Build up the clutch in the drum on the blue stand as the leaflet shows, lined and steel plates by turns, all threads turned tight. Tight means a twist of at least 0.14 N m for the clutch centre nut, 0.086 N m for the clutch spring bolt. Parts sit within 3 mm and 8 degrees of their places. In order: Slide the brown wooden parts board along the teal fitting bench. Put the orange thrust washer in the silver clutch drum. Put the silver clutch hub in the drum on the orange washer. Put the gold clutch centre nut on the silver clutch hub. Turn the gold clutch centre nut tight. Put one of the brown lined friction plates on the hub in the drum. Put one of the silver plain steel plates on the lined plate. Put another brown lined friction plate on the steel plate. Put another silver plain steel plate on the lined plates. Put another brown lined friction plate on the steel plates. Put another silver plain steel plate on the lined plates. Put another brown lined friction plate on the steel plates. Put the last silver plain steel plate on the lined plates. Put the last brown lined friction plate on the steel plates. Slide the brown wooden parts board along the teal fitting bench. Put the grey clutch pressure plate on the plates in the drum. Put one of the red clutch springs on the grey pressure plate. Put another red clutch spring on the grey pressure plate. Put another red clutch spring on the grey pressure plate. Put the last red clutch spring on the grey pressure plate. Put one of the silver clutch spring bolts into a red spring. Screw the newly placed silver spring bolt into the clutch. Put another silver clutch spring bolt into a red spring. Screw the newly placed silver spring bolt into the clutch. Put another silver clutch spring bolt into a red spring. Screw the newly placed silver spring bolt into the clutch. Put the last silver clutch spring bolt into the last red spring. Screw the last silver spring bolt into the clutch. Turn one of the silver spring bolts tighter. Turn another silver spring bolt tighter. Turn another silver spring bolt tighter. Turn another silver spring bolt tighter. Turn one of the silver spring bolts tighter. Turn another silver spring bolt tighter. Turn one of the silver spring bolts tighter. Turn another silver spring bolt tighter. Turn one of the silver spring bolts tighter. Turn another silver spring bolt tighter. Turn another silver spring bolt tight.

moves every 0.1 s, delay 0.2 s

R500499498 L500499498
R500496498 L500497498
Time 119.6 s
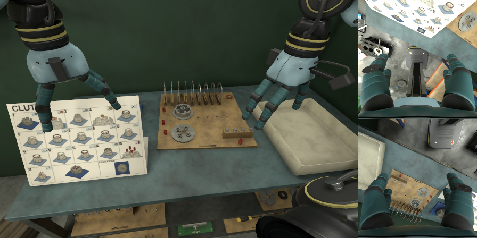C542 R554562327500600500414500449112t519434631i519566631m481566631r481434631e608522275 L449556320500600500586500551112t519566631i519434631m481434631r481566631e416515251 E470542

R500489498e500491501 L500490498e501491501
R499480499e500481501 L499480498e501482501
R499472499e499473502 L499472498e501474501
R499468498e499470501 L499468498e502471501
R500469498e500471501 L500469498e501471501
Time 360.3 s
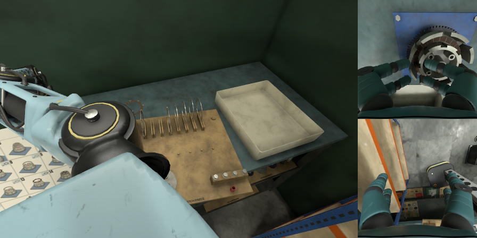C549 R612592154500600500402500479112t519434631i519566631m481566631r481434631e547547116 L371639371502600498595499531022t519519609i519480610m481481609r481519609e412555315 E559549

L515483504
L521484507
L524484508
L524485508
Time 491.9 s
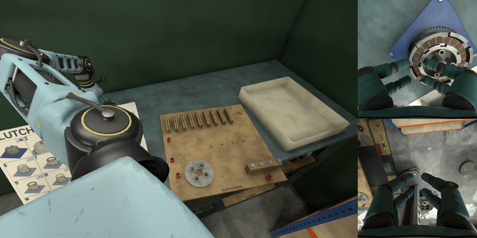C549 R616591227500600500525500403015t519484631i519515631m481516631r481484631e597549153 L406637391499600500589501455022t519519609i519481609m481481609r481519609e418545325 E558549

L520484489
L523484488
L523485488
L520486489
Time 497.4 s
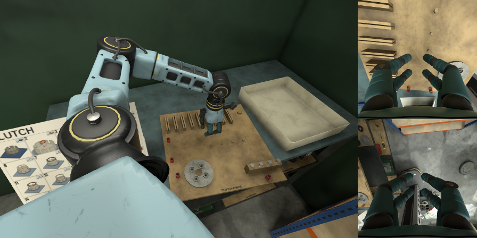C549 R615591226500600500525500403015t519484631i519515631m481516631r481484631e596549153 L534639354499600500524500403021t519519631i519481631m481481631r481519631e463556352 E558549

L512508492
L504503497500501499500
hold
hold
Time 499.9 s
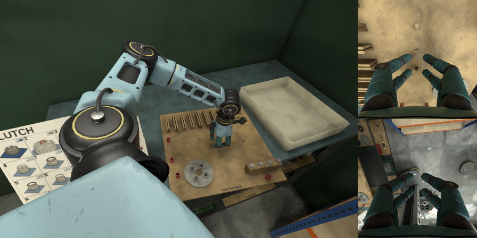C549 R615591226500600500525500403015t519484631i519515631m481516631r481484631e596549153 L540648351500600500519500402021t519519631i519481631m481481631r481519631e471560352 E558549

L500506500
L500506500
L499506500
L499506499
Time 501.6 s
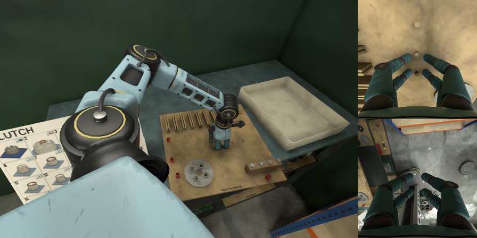C549 R615591226500600500525500403015t519484631i519515631m481516631r481484631e596549153 L540653351500600500519500402021t519519631i519482631m481481631r481518631e472561352 E558549

Lt500495500i500506500m500505500r500495500
Lt500495500i500505500m500505500r500495500
Lt500495500i500505500m500505500r500495500
Lt500495500i500506500m500505500r500495500
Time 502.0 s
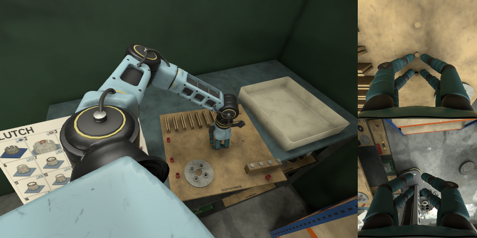C549 R615591226500600500525500403015t519484631i519515631m481516631r481484631e596549153 L540653351500600500519500402008t519512631i519488631m481487631r481512631e473561352 E558549

Lt500495500i500501500m500505500r500495500
L499501499t500499500m500505500r500495500
Lt500497498i500506497m500504498r500497498
Lt500493496i500513494m500510495r500492495
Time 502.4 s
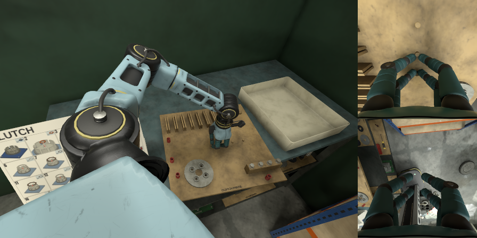C549 R615591226500600500525500403015t519484631i519515631m481516631r481484631e596549153 L541653351500600500519500402004t519509632i519489632m481491632r481507632e473561352 E558549

Lt500489495i500518492m500515492r500487493
Lt500489495i500518492m500516492r500486493
hold
Lm500514493
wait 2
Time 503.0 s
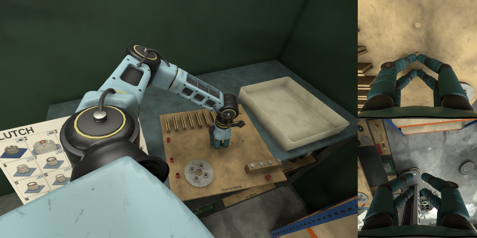C549 R615591226500600500525500403015t519484631i519515631m481516631r481484631e596549153 L541653351500600500519500402000t518507630i519492631m481493630r481505630e473561352 E558549

Lt501497499i500510496m500507497r500494498
Lt501499499i500506497m500504498r500496498
Lt500498500r500496498
L497502505
L495502511i500507497m500505498
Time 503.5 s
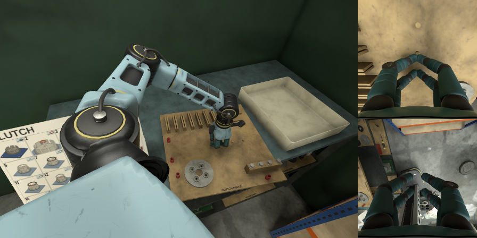C549 R615591227500600500525500403015t519484631i519515631m481516631r481484631e596549154 L541652351501600500519500402000t518505629i519493630m481494630r481504629e473561352 E558549

L492502519
L489502525500499501500
L487503530t501495498i500506498m500506498r500492497
L486503531t501494497i500507497m500508497r500490496
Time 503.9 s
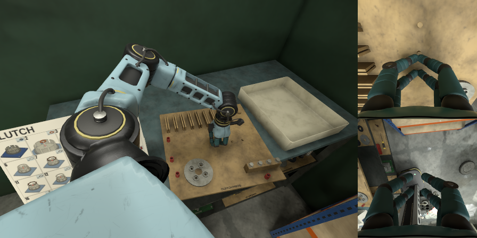C548 R615591227500600500525500403015t519484631i519515631m481516631r481484631e596549154 L539652355501600500519500402000t518507631i519495630m481494630r481507630e471561353 E558549

L486503531501499500500t501493497i500509496m500509496r500489495
L486502531t501492496i500510495m500510495r500488494
L486502531501499500500t501491496i500511494m500511494r500486494
L486502531t500490496i500512494m500512494r500485493
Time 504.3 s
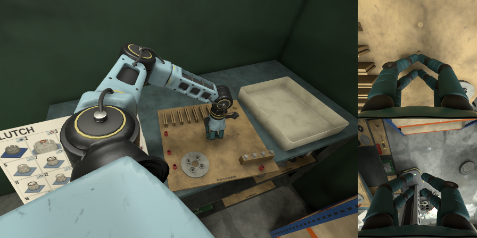C549 R615591227500600500525500403015t519484631i519515631m481516631r481484631e596549154 L536652363501600500520499402000t518507631i519495630m481495630r481507630e469561353 E558549

L486502531
L486502530501498501500i500512494
L486502531
L486502530
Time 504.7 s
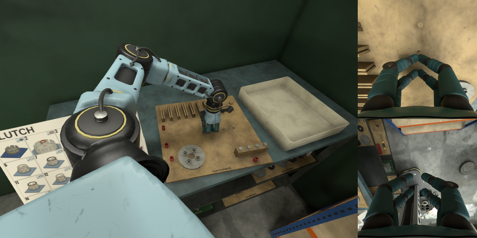C549 R615591227500600500525500403015t519484631i519515631m481516631r481484631e596549154 L532652373500600500521500402000t518507631i519496630m481496629r481507630e467561353 E558549

L486503531t501490495
L486502531500499500500
L486502531
L486502531501499500500
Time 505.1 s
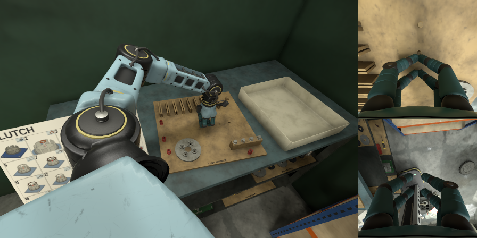C549 R615591227500600500525500403015t519484631i519515631m481516631r481484631e596549154 L529652380500600500521500402000t518507630i519496630m481495630r481507630e467561353 E558549

L486502530501499500500
L486502530
L486502530501499500500
L487502530501498500500
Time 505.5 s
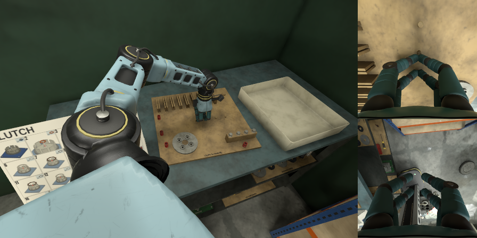C549 R615591227500600500525500403015t519484631i519515631m481516631r481484631e596549154 L526652389500600499522499403000t518507630i519496630m481495630r481507630e468562352 E558549

L487502531
L486502530
L486502530
L487502528501499501500
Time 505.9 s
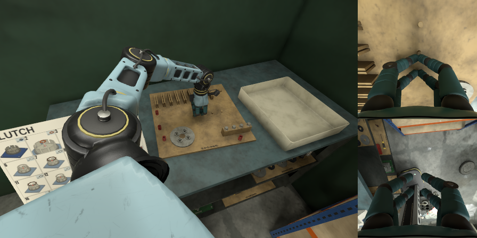C549 R615591227500600500525500403015t519484631i519515631m481516631r481484631e596549154 L523652398501600499524499403000t518507630i519496630m481495630r481507630e471563352 E558549

L488502527
L489502523
L491502517501499500500
hold
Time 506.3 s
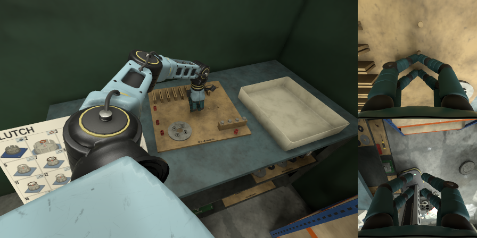C549 R615591227500600500525500403015t519484631i519515631m481516631r481484631e596549154 L520652405500600499524499403000t518507630i519496630m481495630r481507630e475566352 E558549

hold
hold
hold
L498501501
